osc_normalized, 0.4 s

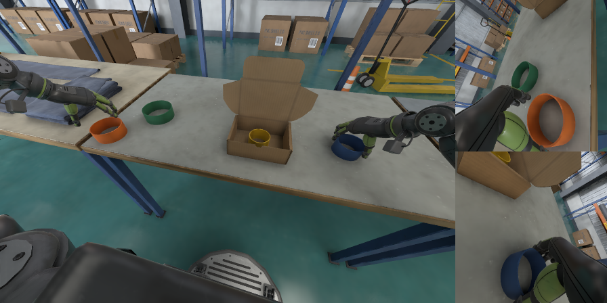R 562 -300 33, 20 -18 -96, 70 72 1, 89, tips 15 -6 124, 21 99 126, 4 98 125, -12 94 122, -28 95 106. L 427 590 81, 17 19 -97, -72 70 1, 96, tips 15 12 123, 21 -105 125, 4 -106 126, -13 -107 122, -28 -104 102. Base. Head 14 48. Camera 97 20 414, 65 16 -74, 24 -97 0

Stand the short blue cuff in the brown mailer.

[0.003, 0.004, 0.058, 0.000, 0.000, 0.000, -0.52, -0.002, -0.013, 0.000, -0.005, -0.012, 0.002, 0.000, -0.014, 0.000, 0.000, 0.000, 0.000, 0.000, 0.000, 0.000, 0.000, 0.000, 0.000, 0.000, 0.000, 0.000, -1.00, 0.000, 0.000, 0.000, 0.000, 0.000, 0.000, 0.000, 0.000, 0.000, 0.000, 0.000, 0.000, 0.000, 0.000, 0.000, 0.000, 0.000, 0.000, 0.000, 0.000]
